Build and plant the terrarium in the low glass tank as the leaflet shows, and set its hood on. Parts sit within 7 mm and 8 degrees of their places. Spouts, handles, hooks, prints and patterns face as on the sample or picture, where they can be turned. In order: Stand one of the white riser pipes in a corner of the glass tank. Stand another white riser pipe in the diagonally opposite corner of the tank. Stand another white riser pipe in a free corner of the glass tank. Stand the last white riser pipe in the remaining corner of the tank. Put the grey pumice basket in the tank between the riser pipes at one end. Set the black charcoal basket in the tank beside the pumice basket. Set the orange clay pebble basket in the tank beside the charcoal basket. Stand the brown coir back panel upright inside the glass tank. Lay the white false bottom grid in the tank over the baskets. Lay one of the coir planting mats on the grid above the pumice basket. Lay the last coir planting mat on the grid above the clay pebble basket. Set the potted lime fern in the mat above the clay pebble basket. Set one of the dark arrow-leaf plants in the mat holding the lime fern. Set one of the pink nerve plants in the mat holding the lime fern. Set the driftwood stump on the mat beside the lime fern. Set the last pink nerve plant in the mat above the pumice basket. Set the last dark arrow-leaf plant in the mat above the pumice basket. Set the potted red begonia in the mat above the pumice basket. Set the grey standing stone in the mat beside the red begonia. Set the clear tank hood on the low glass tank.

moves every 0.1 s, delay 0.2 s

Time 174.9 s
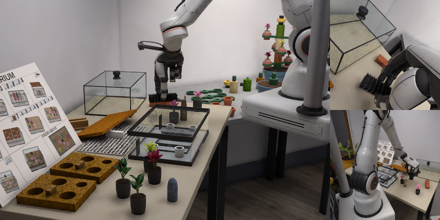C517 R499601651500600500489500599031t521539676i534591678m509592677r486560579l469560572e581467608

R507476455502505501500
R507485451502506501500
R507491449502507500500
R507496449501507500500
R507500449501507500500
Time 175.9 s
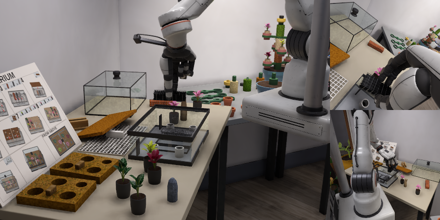C517 R505589600498599511514489598031t521539676i534591678m509592677r486560579l469560572e585467591

R505522464501505499500
R504524470501505500500
R503526477500504500500
R503526484500503500500
R502525489500502500500
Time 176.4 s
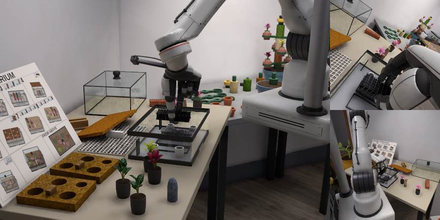C517 R507601580499599516525485596031t521539676i534591678m509592677r486560579l469560572e575475578

R501522494499502500500
R501517498
R501511499
R501504500500500500500
hold
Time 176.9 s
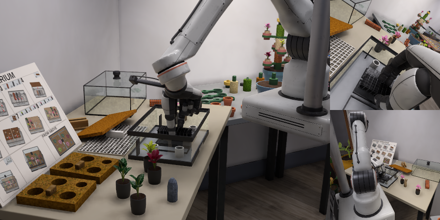C517 R508613576500599516528484595031t521539676i534591678m509592677r486560579l469560572e568483571

hold
R500501501500501501500
R500503501500501502500
R500504501
R500503500500501501500
R500503501501501501500
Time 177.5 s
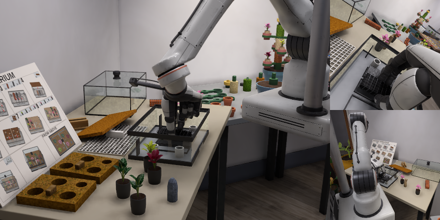C517 R508614576499599517529484594031t521539676i534591678m509592677r486560579l469560572e567484571

R501503501
R503503500
R504502499
R502502500499500497500
R499502501498500495500
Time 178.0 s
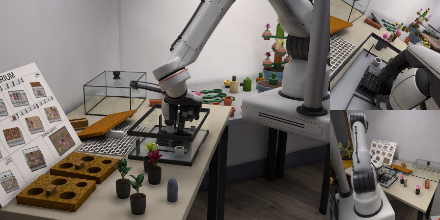C517 R508616576498598518530484594031t521539676i534591678m509592677r486560579l469560572e566485570

R498501500
R499500499
R500499499500500500500
R500499500
hold
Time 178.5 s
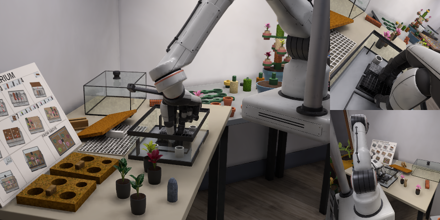C517 R508617575502599516530484594031t521539676i534591678m509592677r486560579l469560572e564486570

hold
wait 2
Rt501506499i500496499m500498500
Rt499500500i500499500m500499500
Rt500499500i500501500m500501500
Rt500499500i500502500m500502500
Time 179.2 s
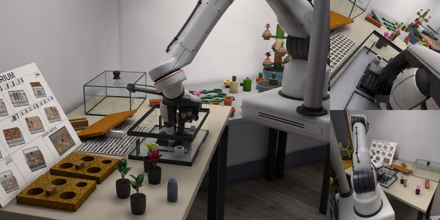C517 R508617575502599516530484594032t521539676i534592678m509593678r486560579l469560572e564486570

Rt500498500i500503500m500503500
Rt500498500
Rt500499500
hold
hold
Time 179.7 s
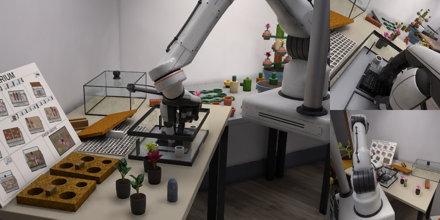C517 R508617575502599516530484594038t521536676i534595679m509596678r486560579l469560572e564486570

Rm500501500
Rm500501499
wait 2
Ri500502500m500500501r500499502l500499502
Rr500499505l500498505
R501495500m500500501r501499505l500498504
R500486499i500502499r500499503
R500476504r500499503l501500502
R499470512499499500500l501500502
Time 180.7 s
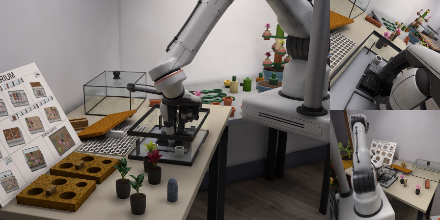C517 R508616575502599516530484594040t521536676i534597679m509596678r486559584l468558576e565486570

R499469524499498500500m499501500r500500503l502497505
R498471536499497501500r500500503l501497505
R497475545499497501500r500500503l501498504
R497479550499497501500i500499501r499500503l500500502
R497484552499496501500r499500503l500501502
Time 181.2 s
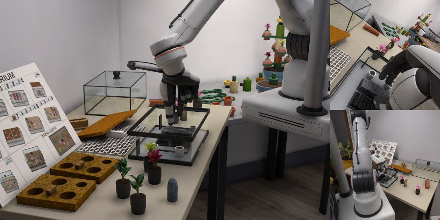C517 R507602584501599514527486595040t521536676i534598678m509597678r486558589l470555581e572476579

R497488553499496501500r500500503
R497490554500496501500
R496492555500496501500r500499501
R496495555499496502500
R497497555499495502500
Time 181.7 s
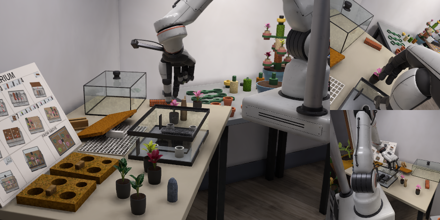C517 R505593612499599510520490598040t521536676i534597679m509598678r486558593l469555584e582468593

R497497555499495501500
R497499554499496501500
R497502555500496502500
R497504554500496502500
R497505553500496501500
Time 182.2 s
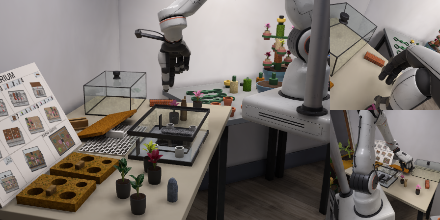C517 R503592642497600505511495599040t521536676i534597679m509598678r486557593l469556584e587465604

R497507554500496501500
R497511553499497502500
R497513549499497502500
R498517543500497501500
R498520536501498501500
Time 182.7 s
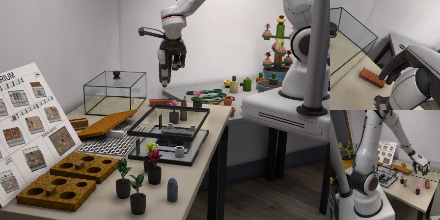C517 R501596671495600501503499600040t521536676i534597679m509598678r486557593l469556584e585466614

R499521526501499501500
R500519515
R501513506501500501500
R501506501
hold
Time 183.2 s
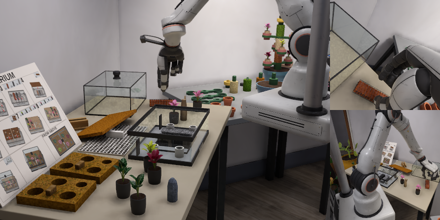C517 R500606688494600499499501600040t521536676i534597679m509598678r486557593l469556584e577472623

hold
hold
R499506499t500498500i500503500m500502500
R498512499t500496500i500504500m500503500
R499516499500499500500
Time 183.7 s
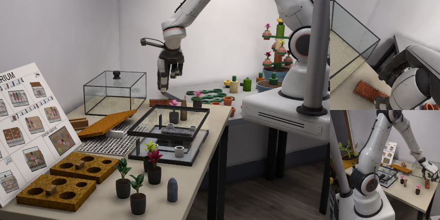C517 R500608689494600500500500600040t521536676i534597679m509598678r486557593l469556584e576472624

R500517500
R502516500
R501513500
R501510500
R501508500
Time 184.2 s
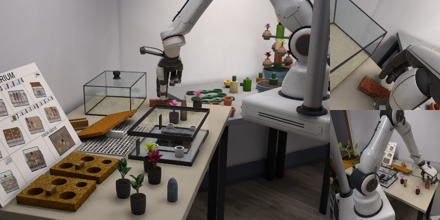C517 R499617688494600500499500600047t521532677i534601679m509600678r486557593l469556584e571476626

hold
hold
hold
hold
Rt500504500i500495500m500497500
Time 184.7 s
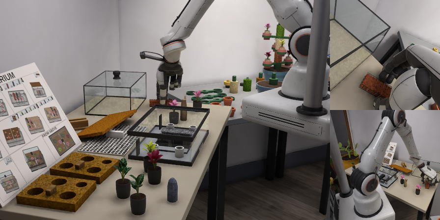C517 R499620688494600500499500600047t521532677i534601679m509601678r486557593l469556584e569478627

Rt500506500i500493500m500495500
Ri500493499m500495500
Rt500504500i500493499m500495500
Rt500504500i500494500m500495500
Rt500499500i499500500m500495500
Rt501501500i499499500m500499500
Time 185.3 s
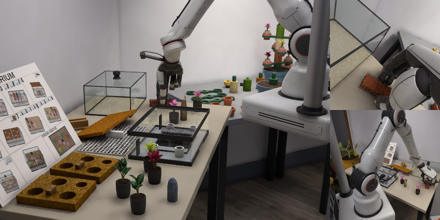C517 R499620688494600500499500600035t521537677i534593678m509595678r486557593l469556584e569478627

Rt501506499i499497499m500498499r500500499l501500499
Rt501512498i500494499m500497498r500500496l501501496
Rt501514497i499493498m500495498
Rr500500496l501501496
Rt501513497i499492498m500493498r500500496l501501497
